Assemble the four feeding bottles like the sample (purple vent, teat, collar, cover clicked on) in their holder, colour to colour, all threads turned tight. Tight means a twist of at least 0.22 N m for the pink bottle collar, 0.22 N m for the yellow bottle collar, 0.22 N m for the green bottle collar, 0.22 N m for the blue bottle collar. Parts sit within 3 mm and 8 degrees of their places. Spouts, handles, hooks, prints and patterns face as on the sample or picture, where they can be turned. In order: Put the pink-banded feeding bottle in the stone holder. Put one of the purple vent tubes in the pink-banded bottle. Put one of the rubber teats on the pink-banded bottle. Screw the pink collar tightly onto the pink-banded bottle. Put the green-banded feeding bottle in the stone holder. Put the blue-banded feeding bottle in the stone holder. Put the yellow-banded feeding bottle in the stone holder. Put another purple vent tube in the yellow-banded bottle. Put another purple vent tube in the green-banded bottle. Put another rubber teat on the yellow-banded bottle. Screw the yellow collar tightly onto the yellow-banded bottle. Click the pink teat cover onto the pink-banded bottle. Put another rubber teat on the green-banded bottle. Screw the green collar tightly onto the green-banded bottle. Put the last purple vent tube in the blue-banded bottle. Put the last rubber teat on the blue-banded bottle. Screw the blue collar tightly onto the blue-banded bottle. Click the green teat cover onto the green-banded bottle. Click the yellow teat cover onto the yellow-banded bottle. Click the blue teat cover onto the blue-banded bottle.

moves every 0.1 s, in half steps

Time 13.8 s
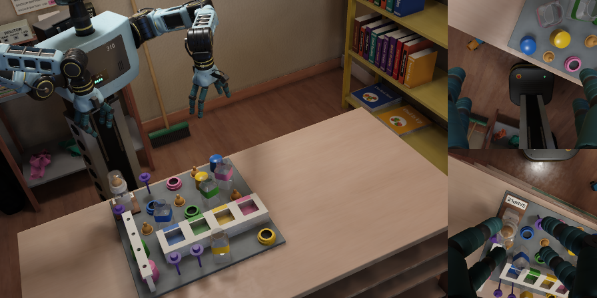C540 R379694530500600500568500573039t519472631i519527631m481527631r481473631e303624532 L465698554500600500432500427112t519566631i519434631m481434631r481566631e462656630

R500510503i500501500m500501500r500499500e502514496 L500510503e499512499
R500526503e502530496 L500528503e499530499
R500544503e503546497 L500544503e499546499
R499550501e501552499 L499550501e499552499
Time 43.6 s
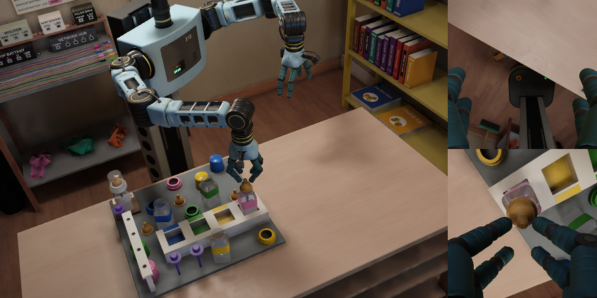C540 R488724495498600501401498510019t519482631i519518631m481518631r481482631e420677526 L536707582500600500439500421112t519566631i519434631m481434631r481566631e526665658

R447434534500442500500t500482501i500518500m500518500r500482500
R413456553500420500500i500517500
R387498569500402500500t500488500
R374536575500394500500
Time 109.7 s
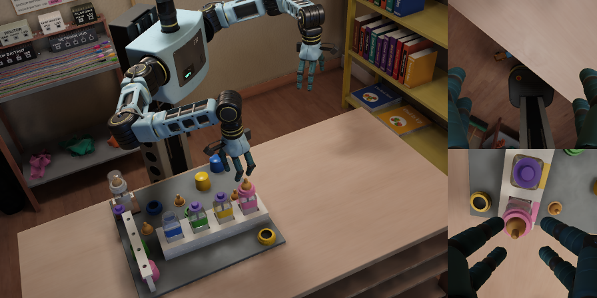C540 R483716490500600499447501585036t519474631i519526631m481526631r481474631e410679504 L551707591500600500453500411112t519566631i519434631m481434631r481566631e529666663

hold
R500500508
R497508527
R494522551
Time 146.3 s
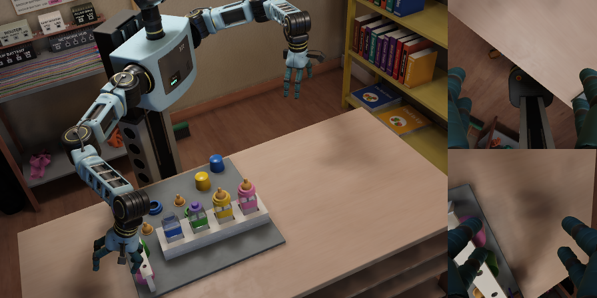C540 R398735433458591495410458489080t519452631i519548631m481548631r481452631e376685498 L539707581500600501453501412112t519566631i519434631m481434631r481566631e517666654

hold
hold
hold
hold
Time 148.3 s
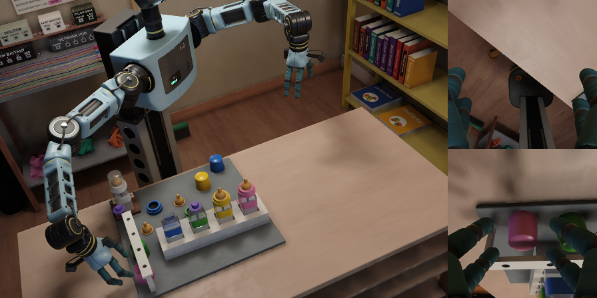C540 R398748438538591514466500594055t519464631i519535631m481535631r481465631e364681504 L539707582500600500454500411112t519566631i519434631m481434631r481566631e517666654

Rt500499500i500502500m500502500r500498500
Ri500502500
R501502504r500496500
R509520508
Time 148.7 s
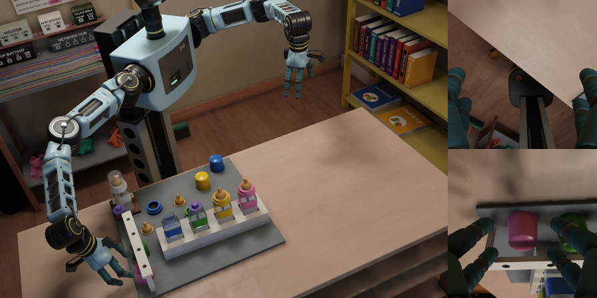C540 R398749438538591514466500594057t519463631i519536631m481536631r481464631e363681504 L539707582500600500454500411112t519566631i519434631m481434631r481566631e517666654

R518542511
R522556513
R522558513
R518548511
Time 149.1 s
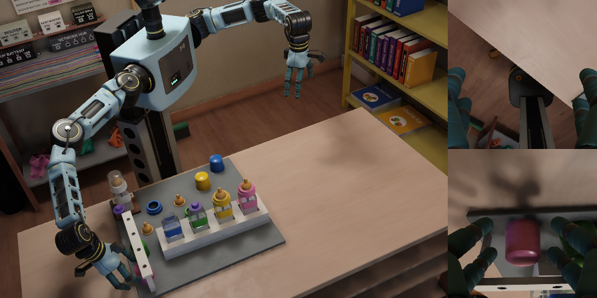C540 R402757439538591514466500594057t519463631i519537631m481536631r481463631e365682503 L539707581500600500454500411112t519566631i519434631m481434631r481566631e517666654

R515536511
R509522508
hold
hold
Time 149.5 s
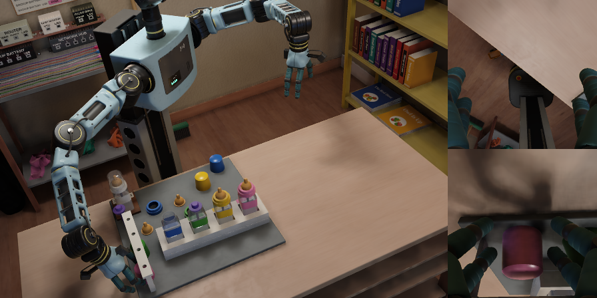C540 R403761440538591514466500594057t519463631i519537631m481536631r481463631e366683502 L539707582500600500454500411112t519566631i519434631m481434631r481566631e517666654

hold
Rt500506500i500494500m500494500r500506500
Rt500502500i500497500m500497500r500503500
Rt500507500i500488499m500488499r500512499
Ri500495500m500495500r500505500
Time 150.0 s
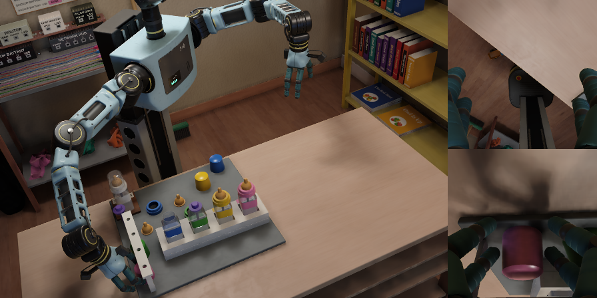C540 R404761440538591514466500594050t519467631i519532631m481532631r481467631e366683502 L539707581500600500454500411112t519566631i519434631m481434631r481566631e517666654

Rt500505500i500495500m500495500r500505500
Rt500505500i500497500m500501500r500499500
Rt500501500m500497500r500503500
Rt500507499i500488498m500487498r500513498
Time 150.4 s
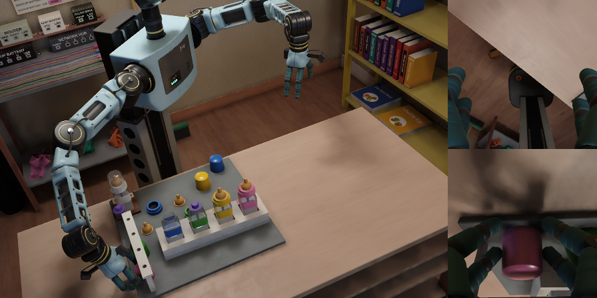C540 R404761440538591514466500594038t519473631i519527631m481530631r481469631e366683502 L539707581500600500454500411112t519566631i519434631m481434631r481566631e517666654

Rt500512497i500479494m500477494r500523494
Rt500515495i500476491m500473491r500527491
Rt500510497i500484494m500475492r500525492
Rt500492503i500515505m500498501r500503501
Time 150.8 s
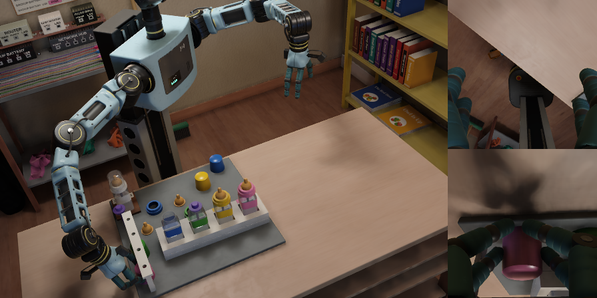C540 R404761440538591514466500594003t519486627i519505624m481527631r481472631e366683502 L539707581500600500454500411112t519566631i519434631m481434631r481566631e517666654

Ri500520507r500504500
Rm500497500
Rm500495500r500506500
Rm500494499
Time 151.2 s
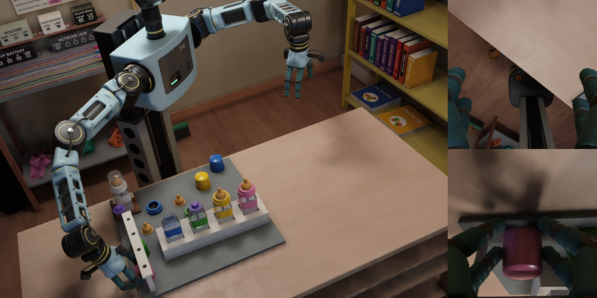C540 R404761440538591514466500594032t519475631i519524631m481529632r481471632e366683502 L539707582500600500454500411112t519566631i519434631m481434631r481566631e517666654

Rr500507499
Rm500493499r500508499
Rm500492499
Rm500492498r500509498
R493498501m500491498
R472496493r500510498
R451484485m500490498
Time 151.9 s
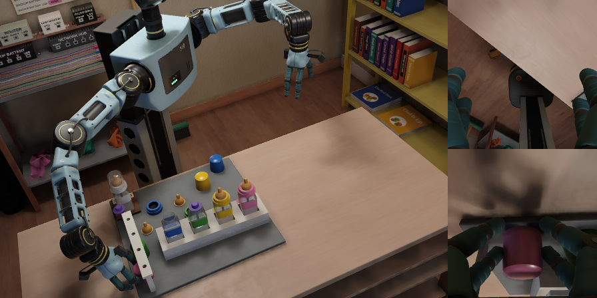C540 R402761439538591514466500594034t519475631i519525631m481528632r481472632e366684502 L539707581500600500454500411112t519566631i519434631m481434631r481566631e517666654

R444448483m500489498r500511498
R453406486r500511497
R475366496m500488497r500512497e472474517
R500346508e468474521
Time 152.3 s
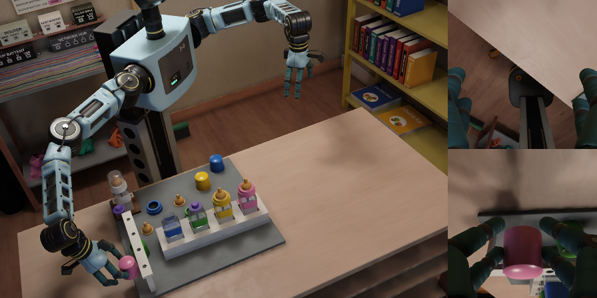C540 R395747437538591514466500594034t519475631i519525631m481528632r481472632e364681503 L539707581500600500454500411112t519566631i519434631m481434631r481566631e517666654

R537348529m500487497r500512497
R571364546r500513497
R604394565m500486497r500513496
R627424579r500514496
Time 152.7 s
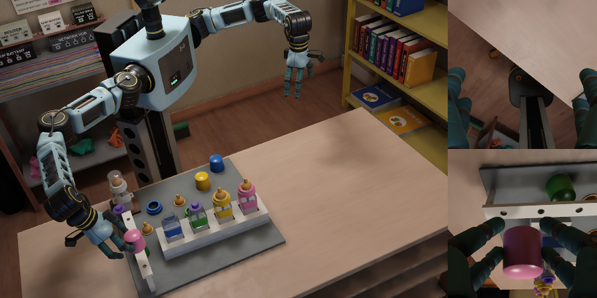C540 R406727443538592514466500594034t519475631i519525631m481528632r481472631e358677507 L539707582500600500454500411112t519566631i519434631m481434631r481566631e517667654

R641448589m500485496
R648462593r500514496
R652468595501500499500m500484496r500515496
R653472596
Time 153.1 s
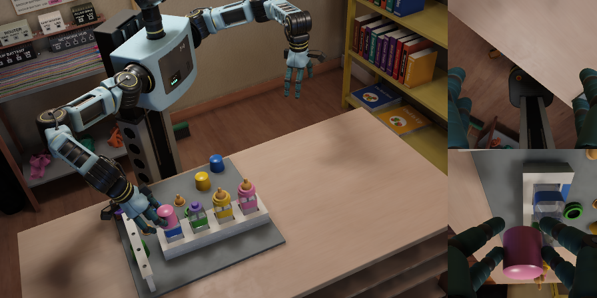C540 R429721457537592513466500594034t519475631i519525631m481528632r481472631e358675508 L539707582500600500454500411112t519566631i519434631m481434631r481566631e517666654

R653472596m500483496
R653474596m500483495r500516496
R653472596
R652474595m500482495r500517496
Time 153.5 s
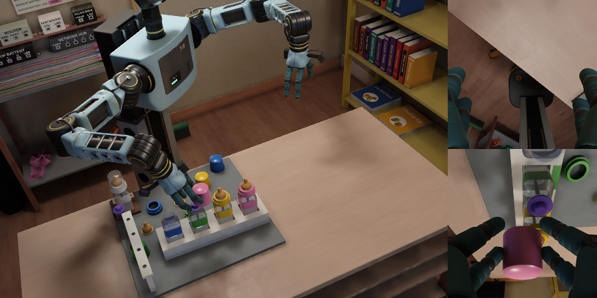C540 R453717471537592514466500594034t519475631i519525631m481528631r481472631e366679503 L539707581500600500454500411112t519566631i519434631m481434631r481566631e517666654

R651476593r500517495
R644482589m500482495r500518495e611544462
R626494581m500481495e605534473
R600504564e584526483
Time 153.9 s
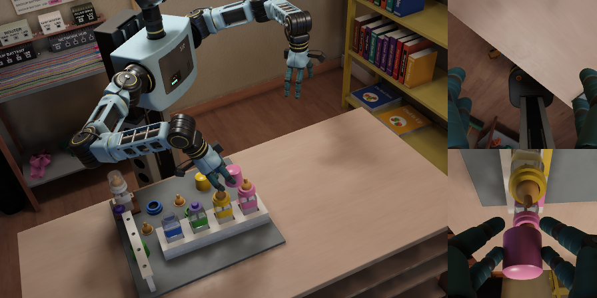C540 R475715484537592514466499594034t519475631i519525631m481527631r481472631e382686497 L540707581500600500454500411112t519566631i519434631m481434631r481566631e517666654

R563508543m500481494r500519495e556512490
Rm500480494e531510496
Rr500520494
hold
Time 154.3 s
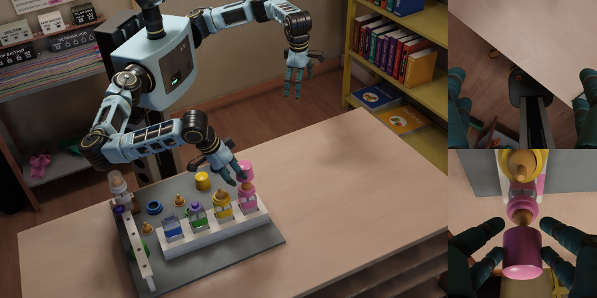C540 R481716487538592514466500594034t519475631i519525631m481527631r481472631e389688495 L539707581500600500454500411112t519566631i519434631m481434631r481566631e517666654

Rm500479494r500521494
hold
R500504503
R498530504r500522494
R498554504499500501500m500478493
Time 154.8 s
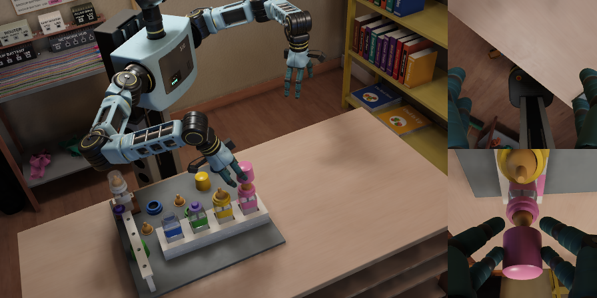C540 R481718488538592514466500594034t519475631i519525631m481527631r481473631e388689496 L539707582500600500454500411112t519566631i519434631m481434631r481566631e517666654

R497566503r500522493
R497560503m500477493r500523493
R498546504
R498532504500500500500
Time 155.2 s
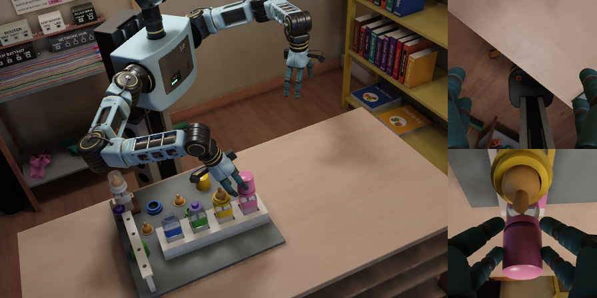C540 R481728488537592514466500594034t519475631i519525631m481527631r481473631e387690496 L539707581500600500454500411112t519566631i519434631m481434631r481566631e517666654

Rm500476493r500524493
Rm500476492r500524492
Rr500525492
Rm500475492 L500500503
hold
Rr500526492
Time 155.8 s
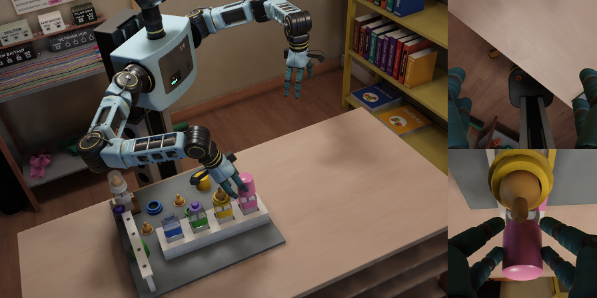C540 R481729488538592514466500594034t519475631i519525631m481527631r481473631e386690496 L539707582500600500454500411112t519566631i519434631m481434631r481566631e517666654

Rt500492500i500508500m500482494r500519494
Rt500488500i500512500m500487496r500513496
R500500503m500489496r500511496
Rm500491497r500509496
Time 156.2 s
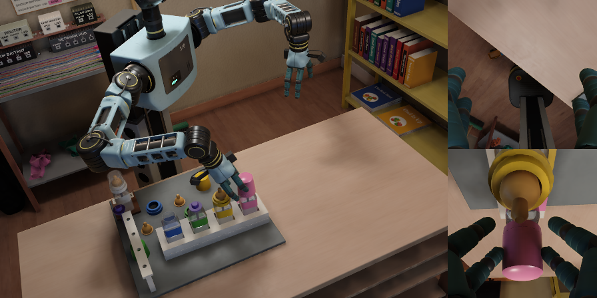C540 R481729488538592514466500594055t519464631i519535631m481528631r481472631e386690496 L539707582500600500454500411112t519566631i519434631m481434631r481566631e517666654

R500498503m500493497r500508497
R500496503m500494498r500506498
R500494503m500496499r500505499
Rm500497499r500503499
Rm500499500r500501500
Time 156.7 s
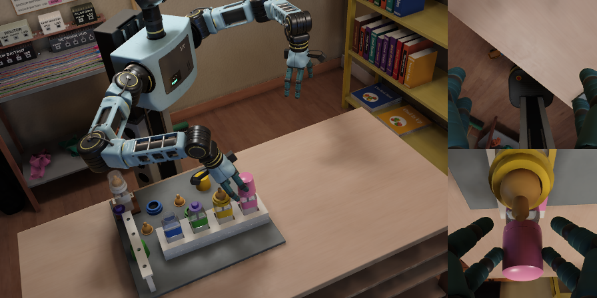C540 R481729488537592514466500594057t519463631i519537631m481529630r481472630e386690496 L539707582500600500454500411112t519566631i519434631m481434631r481566631e517666654

Rm500501500r500499500
Rm500502500r500498500
Rm500503500r500497500
Rm500505501r500495501
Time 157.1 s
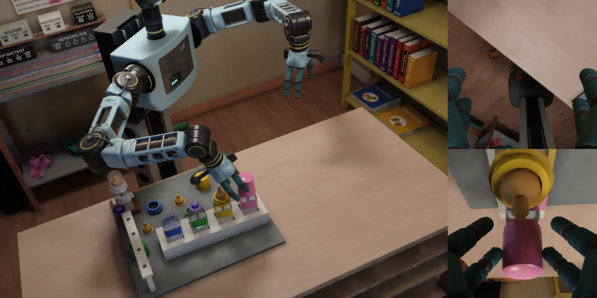C540 R481728488537592514466500594057t519463631i519537631m481531630r481470630e386690496 L539707582500600500454500411112t519566631i519434631m481434631r481566631e517666654

Rm500506501r500494501
Rr500494501
R497490503m500504500
R497460503500500503500m500502500
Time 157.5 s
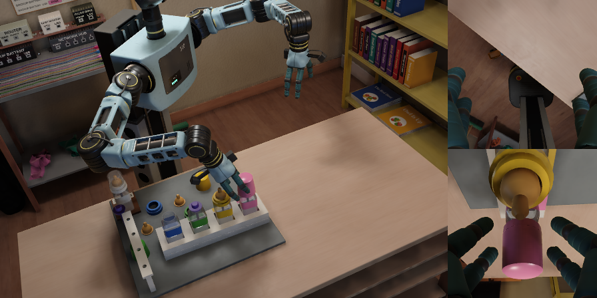C540 R481728488537592514466500594057t519463631i519537631m481536631r481464631e386690496 L539707582500600500454500411112t519566631i519434631m481434631r481566631e517666654

R491426508498500507500t500507500i500493500m500493500r500508500
R469400522495498512500t500512500i500488500m500488500r500512500
R440400541492498518500t500512500i500488500m500488500r500512500
R406444557490498522500t500512500i500488500m500488500r500512500
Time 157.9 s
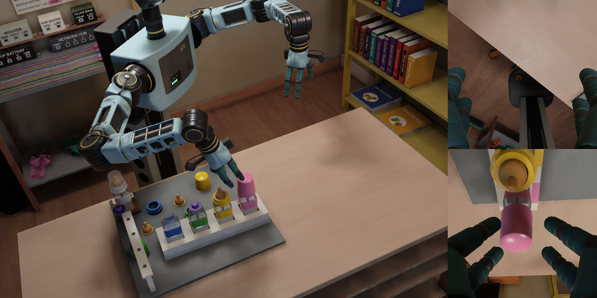C540 R477716490532594512466500594039t519473631i519528631m481528631r481472631e387688496 L540707581500600500454500411112t519566631i519434631m481434631r481566631e517666654

R380496570492498524500t500503499i500496499m500496499r500505499
R367544576492496524500t500509497i500487496m500487496r500514496
R364574579493496525500t500503499i500496499m500496499r500504499
R370590579493496525500t500509498i500488497m500488497r500512497
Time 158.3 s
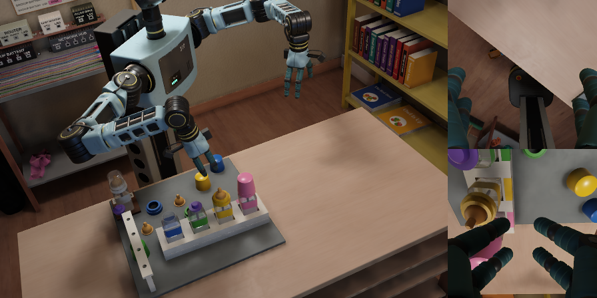C540 R458718500521598507465501594020t519481629i519518629m481518629r481483629e372682500 L539707582500600500454500411112t519566631i519434631m481434631r481566631e517666654

R375602577493496525500t500497502i500503502m500503502r500497502e412460549
R388616570493496525500t500504500i500493499m500494499r500507499
R406626560493496525500t500497501i500504502m500505502r500495502
R432624544493498522500
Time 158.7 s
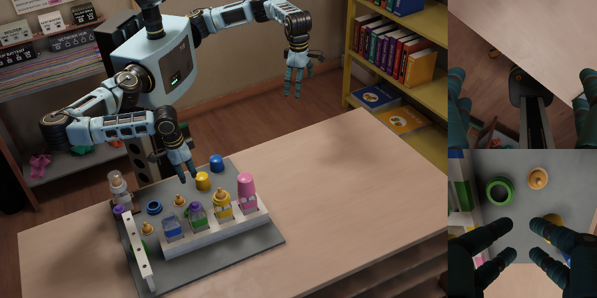C540 R440736511508600503463501593015t519484630i519514629m481515629r481486630e360676507 L539707582500600500454500411112t519566631i519434631m481434631r481566631e517666654

R457608530495498518500t500497501
R478574517i500503501
hold
hold
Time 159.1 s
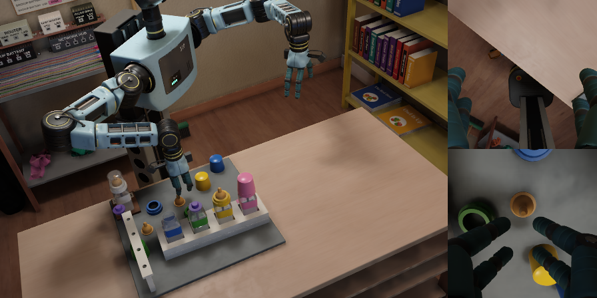C540 R435750514500600501462499593022t519481631i519519631m481519631r481481631e361677506 L540707581500600500454500411112t519566631i519434631m481434631r481566631e517666653

hold
hold
hold
R499518501
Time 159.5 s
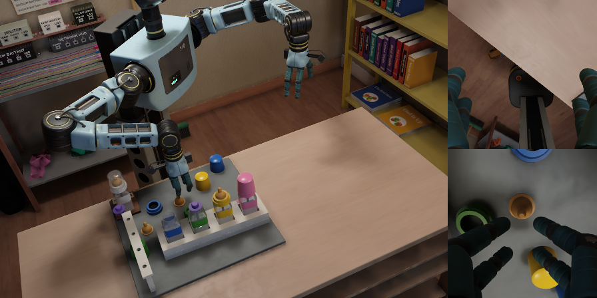C540 R435751514500600500462500593022t519480631i519519631m481519631r481481631e361677506 L539707582500600500454500411112t519566631i519434631m481434631r481566631e517666654

R500538503t500505500i500495500m500496500r500504500
R500546503
R499542501t500505500i500495500r500505500
R499526501t500505500i500495500m500496500r500505500
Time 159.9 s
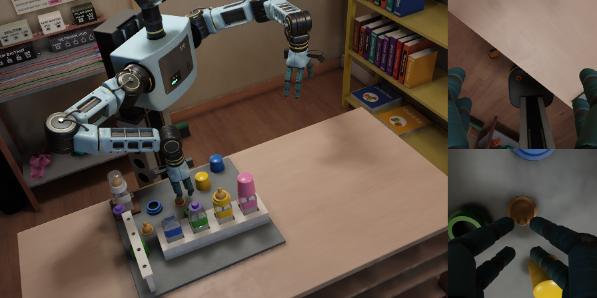C540 R435757514500600501462499593013t519485631i519515631m481516631r481485631e363678505 L539707582500600500454500411112t519566631i519434631m481434631r481566631e517666654

Rt500505500i500495500m500496500r500504500
Rt500505500i500495500m500496500r500505500
Rt500500499i500501500m500496500r500505500
Rt500500499m500496500
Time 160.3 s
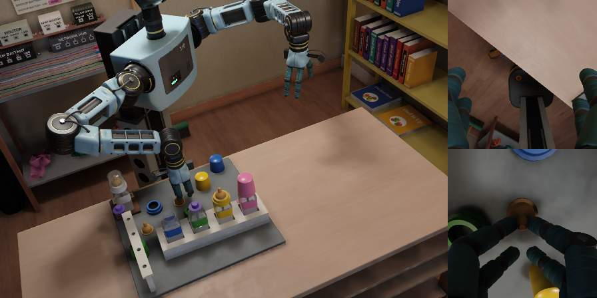C540 R435758514500600500462500593008t519488632i519512632m481512631r481490631e363679504 L539707582500600500454500411112t519566631i519434631m481434631r481566631e517666654

Ri500500499m500496500r500505500
Rm500496500r500505500
Rm500496500
R500496503t500499500m500496500
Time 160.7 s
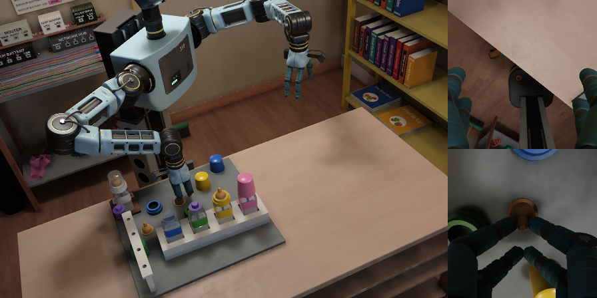C540 R435758514500600500462500593009t519488631i519513631m481508631r481494631e363679504 L539707582500600500454500411112t519566631i519434631m481434631r481566631e517666654

R501474499t500501500i500498499m500498499r500502499
R505448493t500504498i500493497m500494496r500507496
R513416478t500508497i500488495m500489494r500512494
R522394462499500501500t500508497i500487495m500488494r500513493
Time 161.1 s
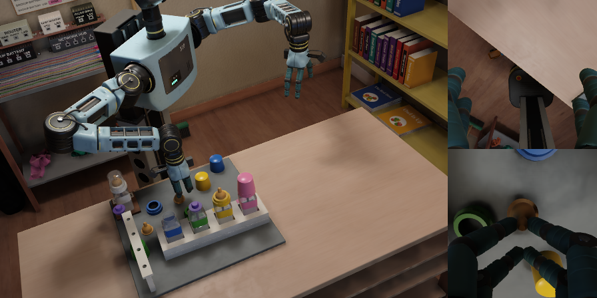C540 R436752513500600500462500593007t519489630i519512630m481507630r481495631e362677505 L539707582500600500454500411112t519566631i519434631m481434631r481566631e517666654

R533382438
R544380420i500489496r500512494
R552384405
R557388398
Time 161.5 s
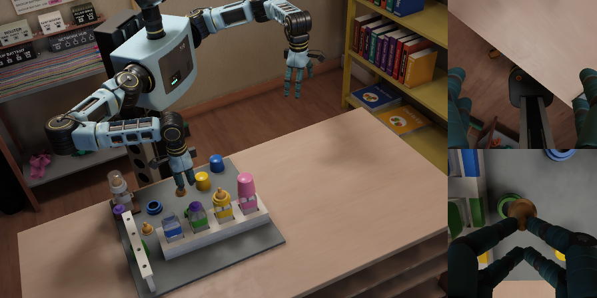C540 R442734501500600500462500593005t519489630i519511630m481507630r481496630e365679503 L539707582500600500454500411112t519566631i519434631m481434631r481566631e517666654

R560398393
R560410393
R553444407500500500500e587530471
R542478424e569520481
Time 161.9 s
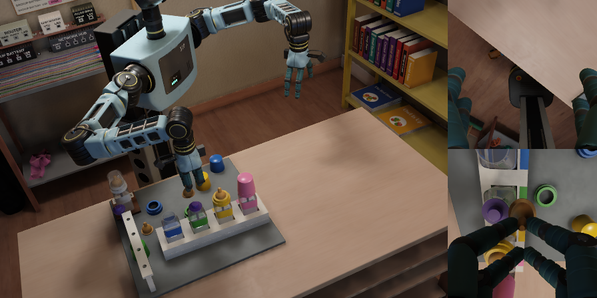C540 R451720484500600501462499593005t519489630i519511630m481507630r481496630e378685497 L539707581500600500454500411112t519566631i519434631m481434631r481566631e517666654

R527498452
R513504475
hold
hold
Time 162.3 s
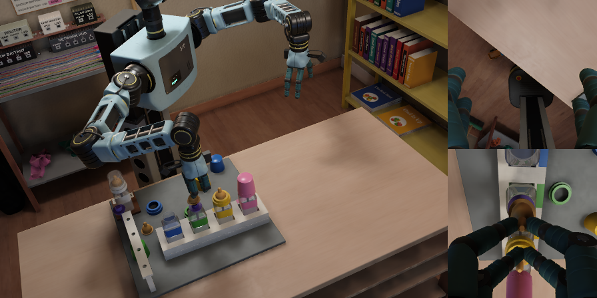C540 R454720478499600501462499593005t519489630i519510630m481507630r481496630e383686496 L539707582500600500454500411112t519566631i519434631m481434631r481566631e517666654

hold
hold
hold
R500514503497500497500
R498526504
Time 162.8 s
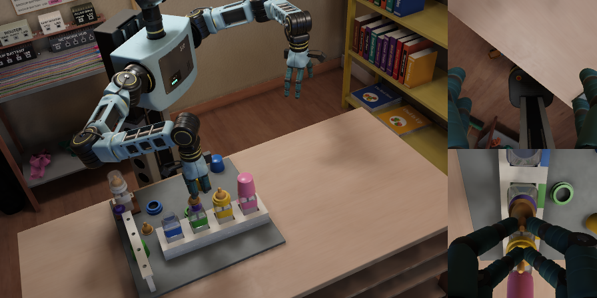C540 R455721478500600500462500593005t519489630i519510630m481507630r481496630e383686496 L539707582500600500454500411112t519566631i519434631m481434631r481566631e517666654

R498532504497500497500
R498526504t500505498i500492497m500491496r500509496
R498516504t500502500i500497499m500497499r500503499
R500512503t500499500i500501500m500501500r500499500
